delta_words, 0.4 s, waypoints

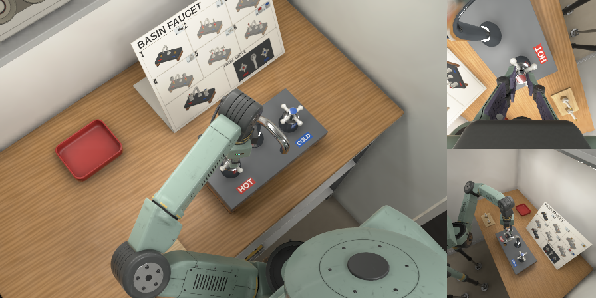R 79 1173 464, 0 100 0, 17 0 -99, 21. Base. Camera 1328, 4 92 38, 100 -5 0

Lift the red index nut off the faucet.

R up 7 ccw 23 close 10 B500500500
